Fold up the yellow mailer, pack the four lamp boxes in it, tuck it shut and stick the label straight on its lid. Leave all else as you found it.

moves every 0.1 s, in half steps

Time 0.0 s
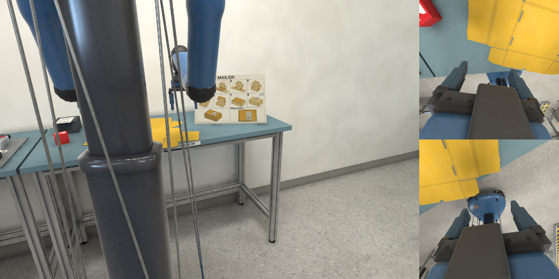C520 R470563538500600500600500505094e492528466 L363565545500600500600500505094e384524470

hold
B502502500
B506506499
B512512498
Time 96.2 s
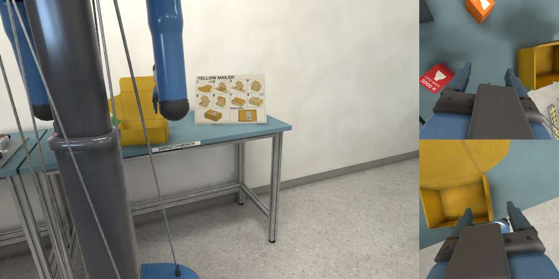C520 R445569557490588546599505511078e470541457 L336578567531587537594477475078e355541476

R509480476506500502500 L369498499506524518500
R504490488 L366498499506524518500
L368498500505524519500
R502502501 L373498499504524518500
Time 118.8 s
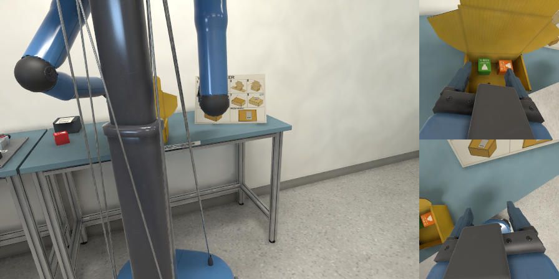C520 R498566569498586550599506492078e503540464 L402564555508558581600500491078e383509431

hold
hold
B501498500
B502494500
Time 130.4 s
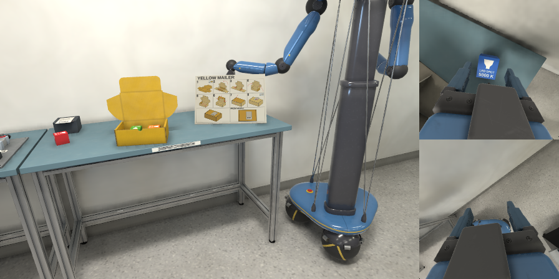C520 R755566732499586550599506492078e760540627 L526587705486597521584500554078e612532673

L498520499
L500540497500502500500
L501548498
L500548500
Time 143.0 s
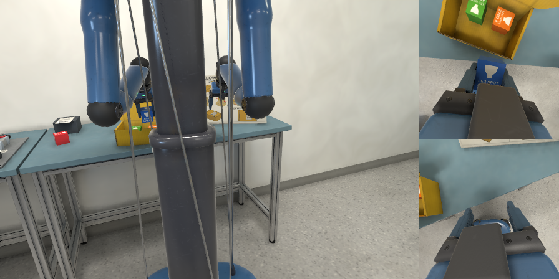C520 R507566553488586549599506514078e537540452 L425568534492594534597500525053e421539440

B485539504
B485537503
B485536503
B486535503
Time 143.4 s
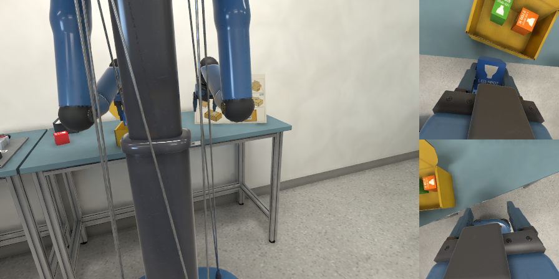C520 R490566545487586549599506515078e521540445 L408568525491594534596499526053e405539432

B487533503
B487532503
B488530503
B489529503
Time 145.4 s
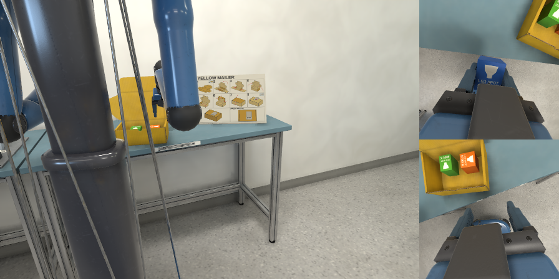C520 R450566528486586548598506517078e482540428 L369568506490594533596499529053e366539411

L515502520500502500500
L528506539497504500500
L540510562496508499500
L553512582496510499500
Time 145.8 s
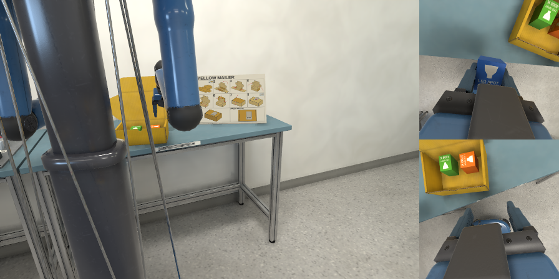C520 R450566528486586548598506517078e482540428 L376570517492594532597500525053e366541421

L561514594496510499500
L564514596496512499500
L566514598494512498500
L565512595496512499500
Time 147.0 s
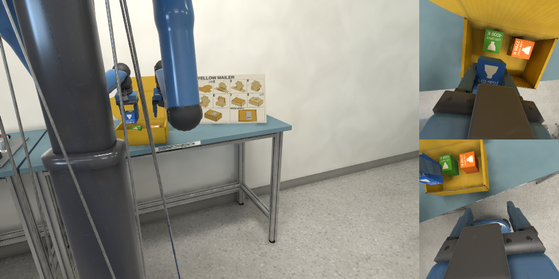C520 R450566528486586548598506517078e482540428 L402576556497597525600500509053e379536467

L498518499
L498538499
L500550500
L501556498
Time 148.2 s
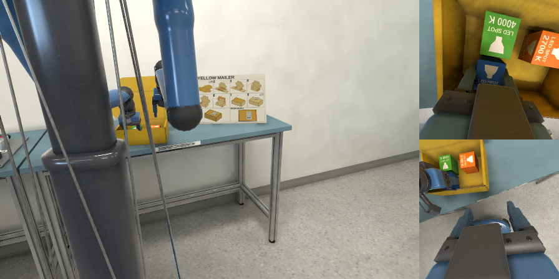C520 R450566529486586548598506517078e482540428 L402601556497597526600501509053e379536466

hold
hold
L500500500500500500525
hold
hold
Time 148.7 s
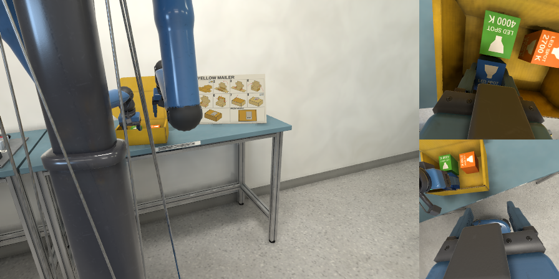C520 R450566529486586548598506517078e482540428 L402601556497597525600501509060e379536465

hold
hold
hold
L500494500
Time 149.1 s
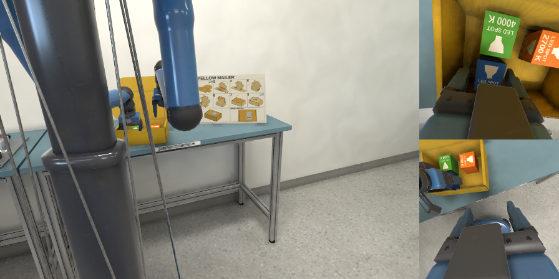C520 R450566529486586548598506517078e482540428 L402601556497597525600500509078e379536465

L500474500
L500452500
L498426499
L496412499
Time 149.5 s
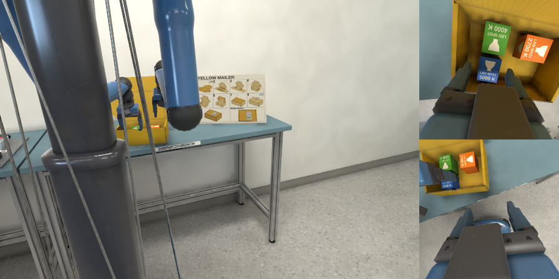C520 R450566529486586548598506517078e482540428 L402588556497597526600500509078e378537465

L477430500498496506500
L452454503497490510500
L419478505497486510500
L393492507498482509500
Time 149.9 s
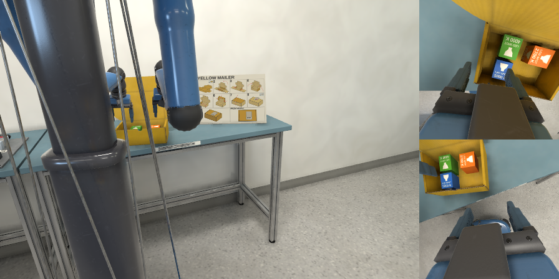C520 R450566528486586548598507517078e482540428 L391580556490597524599506515078e377536466

L380500507499478504500
L374500508500478500500
L373498509502480497500
L376498512502480497500
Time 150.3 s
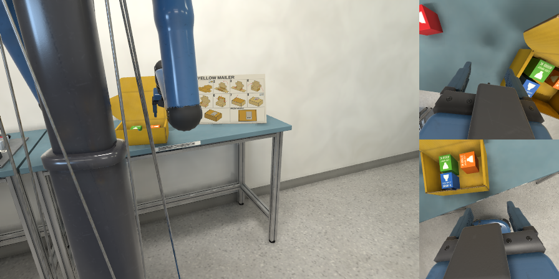C520 R450566529486586548598506517078e482540428 L364580558487597522595506531078e370537467

L376498512502478497500
L376500509502478497500
L376500509501478498500
L376498512503478500500
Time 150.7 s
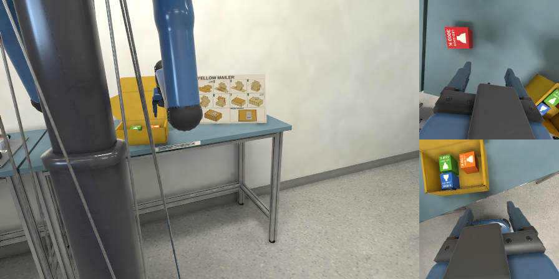C520 R450566529486586548598507517078e482540428 L336580561486597521589503546078e361534471

L380498510504480498500
L387500508502480497500
L411508506501484498500
L439518506500490500500
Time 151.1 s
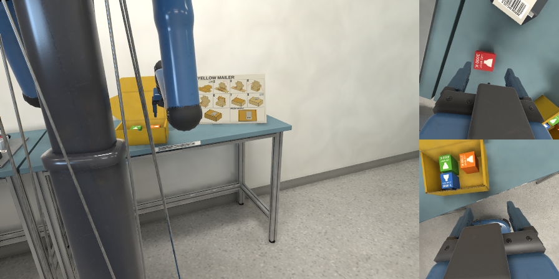C520 R450566529486586548598506517078e482540428 L310581563485597520581500559078e351530477

L469530504
L492536501502498501500
L501524498
hold
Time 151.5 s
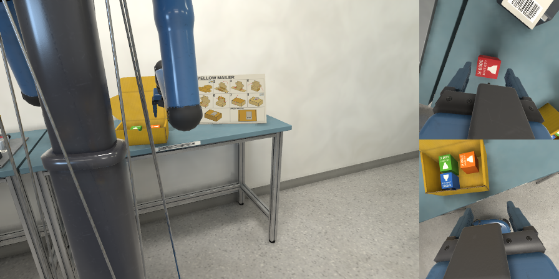C520 R450566529486586548598506517078e482540428 L307587563484597520580500561078e350529478

hold
L500500500
L500504500
L500518500
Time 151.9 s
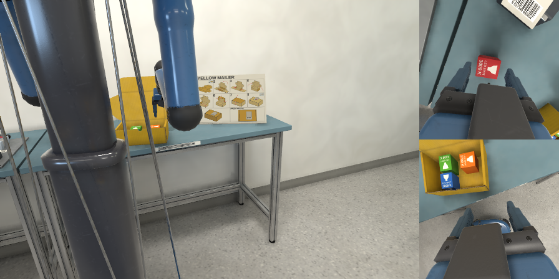C520 R450566529486586548598506517078e482540428 L307587563484597521580500560078e350529478

L501536498
L501546498
L501548498
L500544500
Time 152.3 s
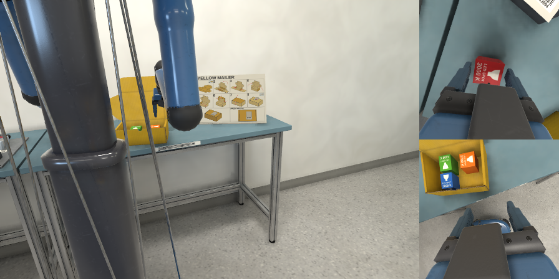C520 R450566529486586548598506517078e482540428 L308598563484597520580500560078e349529479

L500536500
L500520500
hold
hold
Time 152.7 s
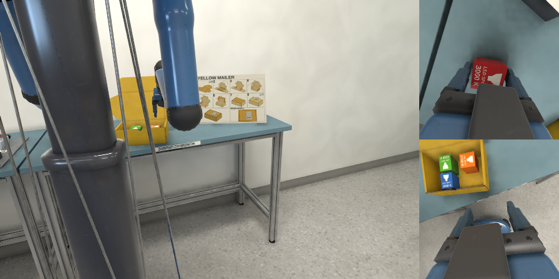C520 R450566529486586548598506517078e482540428 L307602563484597520580500560078e349528480

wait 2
L500500500500500500460
L500500500500500500460
L500498500500500500460
hold
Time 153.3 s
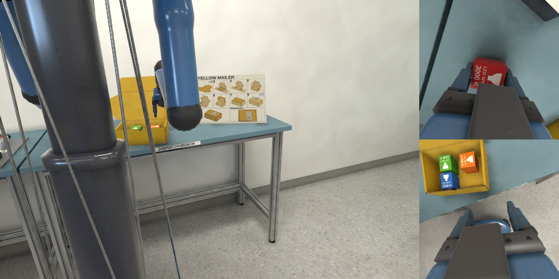C520 R450566529486586548598506517078e482540428 L307602563484597521580500560064e349528480

L500500497500500500460
L500502497500500500490
R496500492506496502500 L500488500500500500490
R493498477519488505500 L500464500500500500490
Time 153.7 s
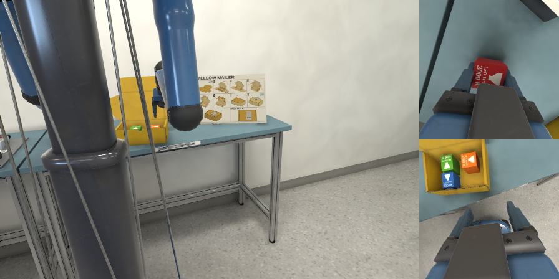C520 R450566527484584551598507520078e482540426 L307600563484597521580500560062e349528479

R489494459532480508500 L504438501
R485492442544476509500 L512420497
R484490439548476507500 L531418496500504500500
R488490450539482505500 L564440497499510502500
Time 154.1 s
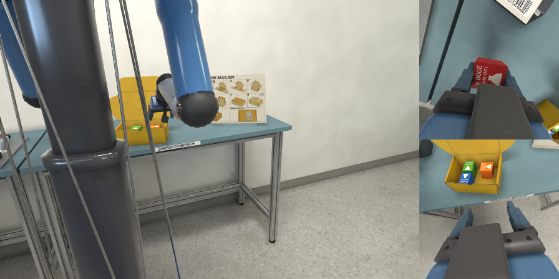C520 R446565516470564571593502538078e493530403 L312583563484596522581500559062e351530477

R491494470526488503500 L594466497497512500500
R494498488513494503500 L614484501497514500500
L624492501497518500500
L626492498499518502500
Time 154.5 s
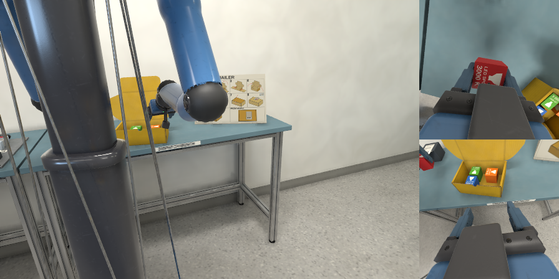C520 R446564513466557575591500541078e498525396 L338580562486597522587502549062e361534472

L629490495499516502500
L629490495499516502500
R501500498 L629488495500518500500
L629490495498518499500
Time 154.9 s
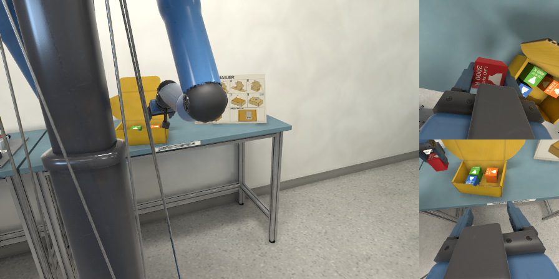C520 R446564513466557575591500541078e498525396 L363577561487596523592503539062e369536469

L629492497497518500500
L628490499499518502500
L628490499500518500500
L628494496500518497500
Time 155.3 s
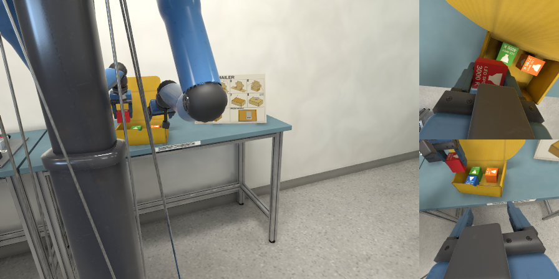C520 R446564513466557575591500541078e498525396 L395575560489597524597505524062e378534471

L628498496501518496500
L625504496501518496500
L611504498502518494500
L581504497502512494500
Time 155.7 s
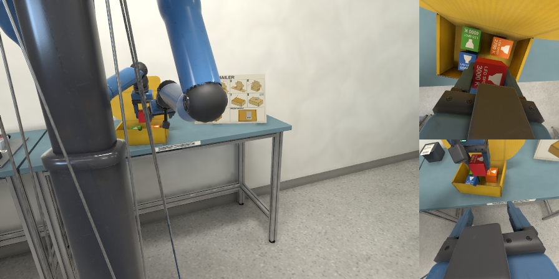C520 R446564513466557575591500541078e498525396 L419576560495597525599502512062e387532474

L548502500501508496500
L520500500
hold
hold
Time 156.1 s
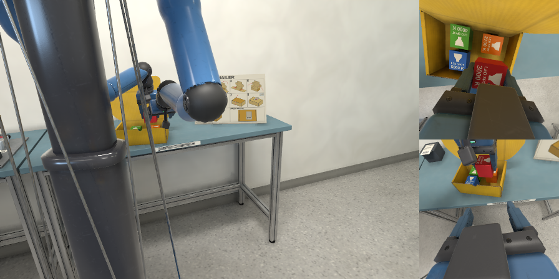C520 R446564513466557575591500541078e498525396 L425576559498597526600500509062e390531474

hold
L500518500
L501538498
L501550498
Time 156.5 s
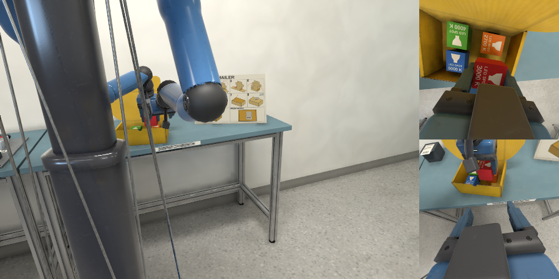C520 R446564513466557575591500541078e498525396 L426582559497597526600500509062e389531474

L500556500
L498558499
L498556499
L500548500
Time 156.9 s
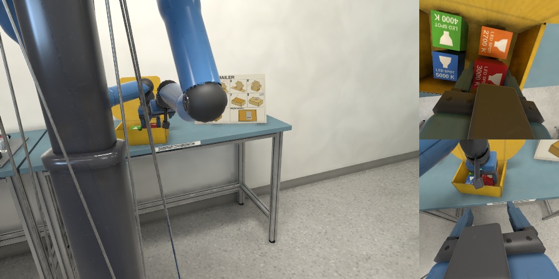C520 R446564513466557575591500541078e498525396 L425595559497597526600501509062e389531474

L500538500
L500528500
L498522499
L500512500
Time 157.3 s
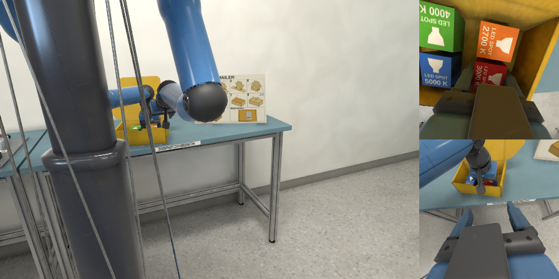C520 R446564513466557575591500541078e498525396 L425601559497597526600500509062e390530475

hold
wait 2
R500500500500500500472 L500502500500500500516
hold
hold
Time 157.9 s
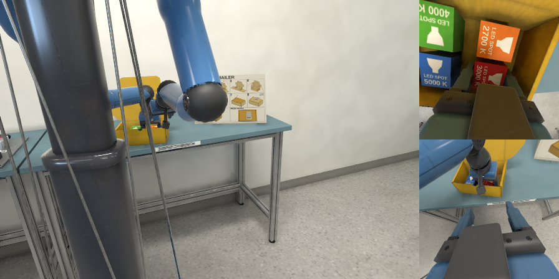C520 R446564513466557575591500541074e498525396 L425601559498597526600500509065e390530475

hold
L500498500
hold
R503500512498496496500 L500486500
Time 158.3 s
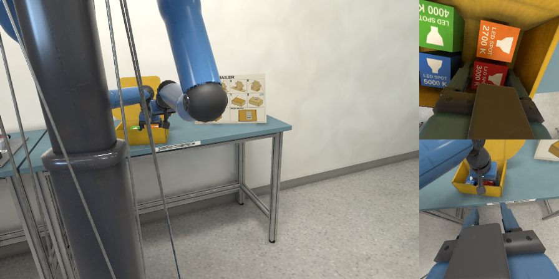C520 R446564513466558574591500542050e498525396 L425601559498597526600500509078e390530475

R510500536493488492500 L500464500
R515502562490478490500 L496442499500502500500
R518500588488466486500 L489422501498504499500
R521500606488458483500 L478418505497510500500
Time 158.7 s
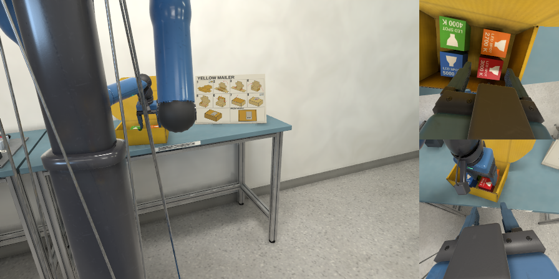C520 R449564529458566562580495559050e479535409 L424586559499597526600499506078e388532473

R527500615488454483500 L451434507496522499500
R529500615488452486500 L424452509492536497500
R531498616489450489500 L400466511494546495500
R528496616491450493500 L385474511495552493500
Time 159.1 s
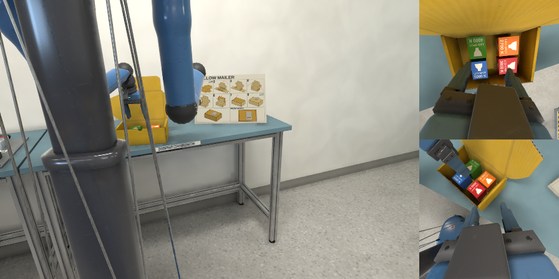C520 R456565555445575538552495585050e477542451 L406576561509597521597496477078e381533473

R526494612494452495500 L384480508495552493500
R526494607496454499500 L393480510498548493500
R519494592496458502500 L403480510501544493500
R512494575496462502500 L410482508502542494500
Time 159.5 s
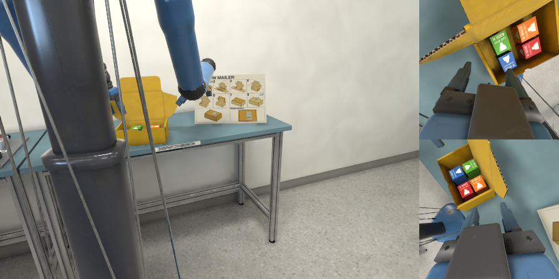C520 R461564577436575514519498598050e484531488 L382572564521597515582490443078e370532476

R505494565498464503500 L416482510503542492500
R490492548498464503500 L421476517506548489500
R478492534498466503500 L429468526510556485500
R481494518498478503500 L454458543516566477500
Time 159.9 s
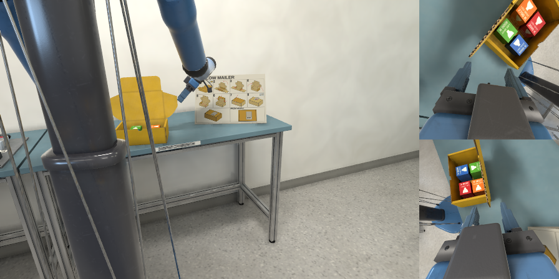C520 R459562587432573496495500600050e486513511 L367567567534594510558488419078e361527484

R492498507 L485448557523572470500
L505450555527562473500
L511460541523546477500
L507476523514526488500
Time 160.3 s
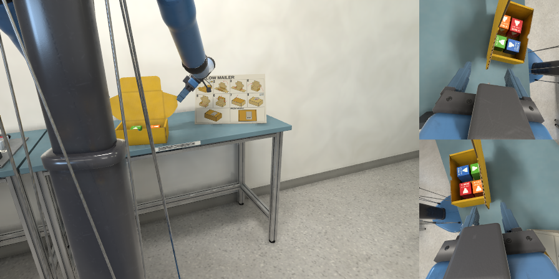C520 R458562588432573494492501600050e486510513 L366557579556583504513496401078e353514499

L504490508505508497500
hold
L498500499
hold
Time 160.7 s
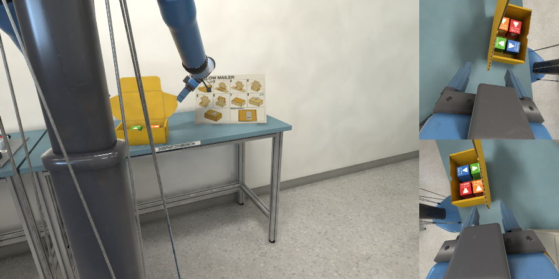C520 R458562588432573494492501600050e486510513 L366556580557582504509499400078e352513500

hold
R485516496500502500490 L514518501500502500462
R469532494500506500500 L526538503
R465538493 L529542502502502501500
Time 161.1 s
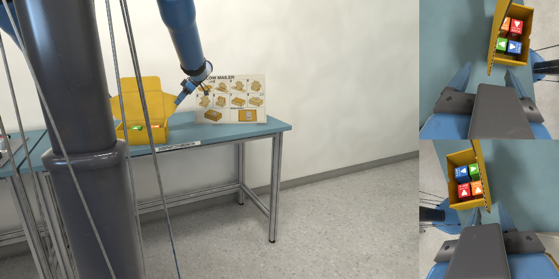C520 R453567587432573495494501600040e484512512 L370562580557582503508498400078e354513501

R470532497501502498500 L524536501
R481518498 L516520500
hold
R500500500 L498500499
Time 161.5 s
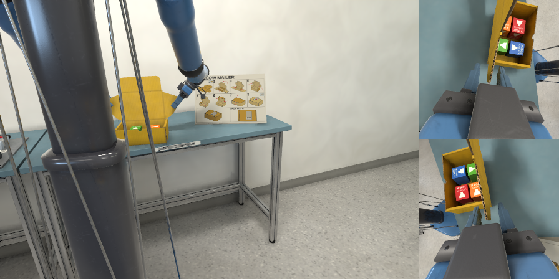C520 R450571587432573496495501600040e482513511 L373565581557582504507499400040e356514500

hold
hold
L500498500
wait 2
R501498498500500500460 L501498498500500500460
hold
L500500500
